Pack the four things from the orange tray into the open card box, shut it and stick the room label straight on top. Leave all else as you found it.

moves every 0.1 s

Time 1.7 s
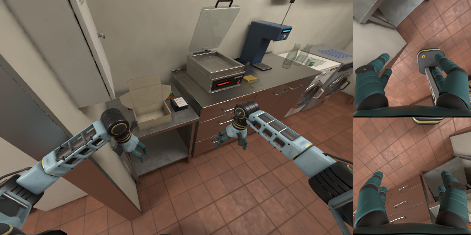C545 R567641346500600500401500514112t519434631i519566631m481566631r481434631e596583275 L451631328499599512595504470087t519551631i519448631m481448631r481552631e396595273 E508545

L505507506514520501500t500489500i500511500m500511500r500489500
L505507507514520501500t500489500i500511500m500511500r500489500
L505508506514520501500t500489500i500511500m500511500r500489500
L505508506514520501500t500489500i500511500m500511500r500489500
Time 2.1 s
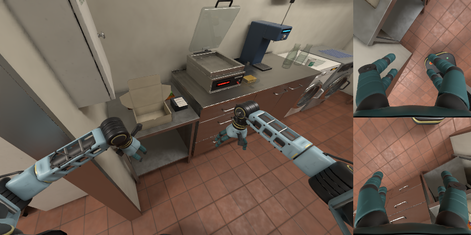C545 R567641346500600500401500514112t519434631i519566631m481566631r481434631e596583275 L453634331502596528585512450060t519537631i519461631m481461631r481539631e392593270 E508545

L505508506514519501500t500490500i500511500m500511500r500489500e491497487
L504508505514519501500t500495500i500505500m500505500r500495500
L504508504514519501500t500496500i500505500m500505500r500495500
L504508501515520501500t500496499i500505499m500505499r500495499
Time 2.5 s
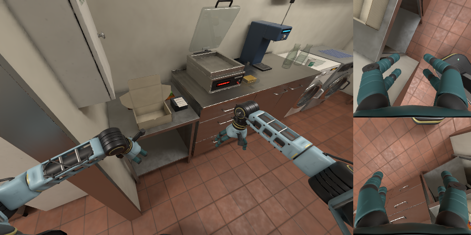C545 R567641346500600500401500514112t519434631i519566631m481566631r481434631e596583275 L455637333509590542571523434045t519530631i519468632m481468632r481532632e389591266 E508545

L504508500515520501500t500490498i500515497m500515497r500485497
L504508498514520501500t500497499i500505499m500505499r500495499
L504507496514520501500t500502500i500499500m500499500r500501500
L503508494514520502500t500505501
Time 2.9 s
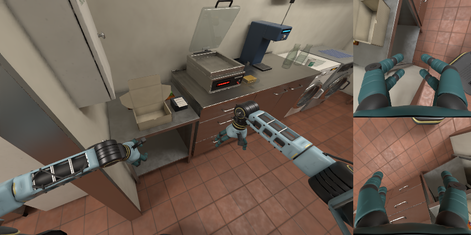C545 R567641346500600500401500514112t519434631i519566631m481566631r481434631e596583275 L457639333519582553554537424036t519526630i519474630m481474630r481526630e384587261 E508545

L503508492513519504500i500496501m500496501r500504501
L503509490513519506500
L503509487513518507500
L503509485513519508500
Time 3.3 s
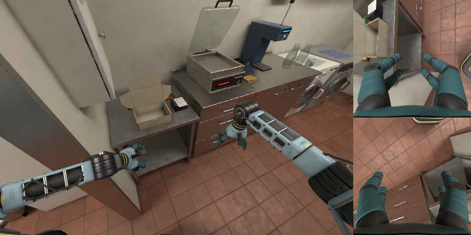C545 R567641346500600500401500514112t519434631i519566631m481566631r481434631e596583275 L458642330527575561533552421040t519528631i519472631m481472631r481528631e381583257 E508545

L502509482513518509500
L502509479512518509500
L502509477512518509500
L502509475512519509500
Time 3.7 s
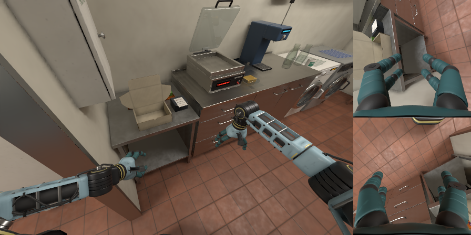C545 R567641346500600500401500514112t519434631i519566631m481566631r481434631e596583275 L458645324533569565509566425040t519528631i519472631m481472631r481528631e379579254 E508545

L501510474513519509500
L501510473513518509500
L501509473513518509500
L501509473512518509500
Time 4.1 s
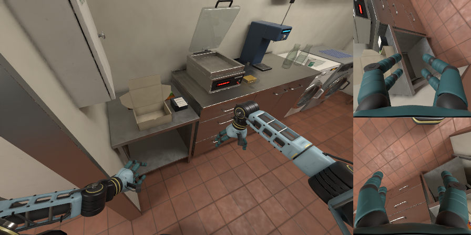C544 R567641346500600500401500514112t519434631i519566631m481566631r481434631e596583276 L459649315540563567486576437040t519528631i519472631m481472631r481528631e377576251 E508545

L501509473512518509500
L501508475511516508500
L501507479509514506500
L501504487506509504500
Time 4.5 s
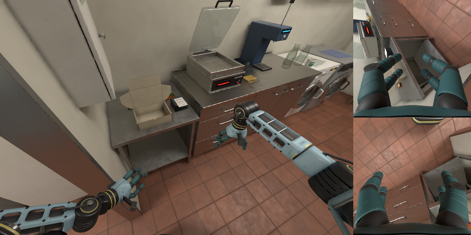C544 R567641346500600500401500514112t519434631i519566631m481566631r481434631e596583276 L459652307547558566468581451040t519528631i519472631m481472631r481528631e376574249 E508545

hold
hold
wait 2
R497500499501499502500
R488502500502497507500
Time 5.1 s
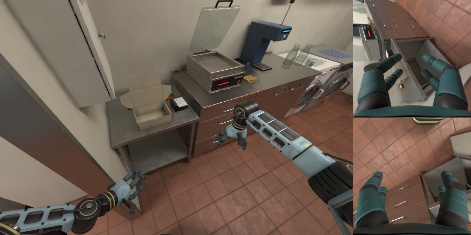C544 R567641347500600500401500514112t519434631i519566631m481566631r481434631e596583276 L459652306548558566466582453040t519528631i519472631m481472631r481528631e376574249 E508545

R475504502503494515500
R460505503506490523500
R446502506510488532500
R436495510515488540500e497519489
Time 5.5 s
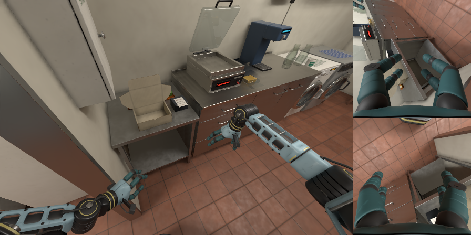C544 R555643348477597505403476503112t519434631i519566631m481566631r481434631e595587274 L459652306548558566466582453040t519528631i519472631m481472631r481528631e376574249 E508545

R431483515521491547500e497522486
R435469523528497551500e497525482
R448454530534506553500e496528477
R470443535538516552500e497531471
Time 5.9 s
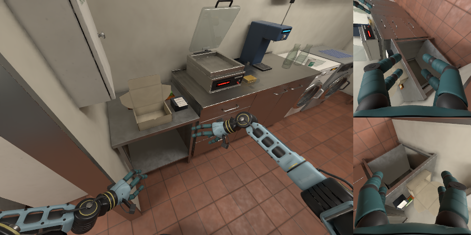C544 R531634356428565526431430483112t519434631i519566631m481566631r481434631e594595269 L459652306548558566466582453040t519528631i519472631m481472631r481528631e376574249 E508545

R496437534541526547500e499532464
R522439526539535539500e502531457
R545448515533544530500e504529449
R564467502521550520500e505525445
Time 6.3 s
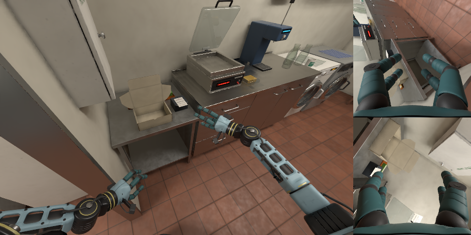C545 R533611367428506569460415465112t519434631i519566631m481566631r481434631e595604256 L459652306548558566466582453040t519528631i519472631m481472631r481528631e376574249 E508545

R578492492505553512500e506520444
R587514484487552507500e505514448
R588530477474548508500e505509455
R582542467463542509500e506504463
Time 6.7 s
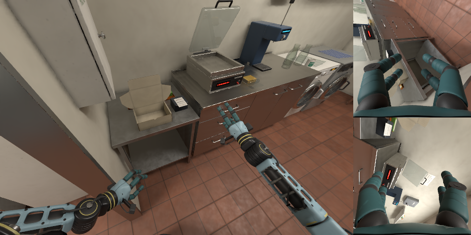C544 R562612365480505598457410496112t519434631i519566631m481566631r481434631e599608238 L459652307548558566466582453040t519528631i519472631m481472631r481528631e376574249 E508545

R569548454457535509500e507500469
R551549439453527509500e508496473
R532548426451519508500e508494475
R515542417450511507500e509493478
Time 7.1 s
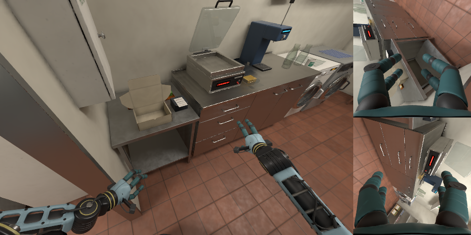C544 R583629346510554584475420554112t519434631i519566631m481566631r481434631e602607227 L459652307548558566466582453040t519528631i519472631m481472631r481528631e376574249 E508545

R503533412451504505500e508492482 L500500498
R495523410453497504500e508492484
R491514412456493503500e508492487
R489505417460490503500e507493489
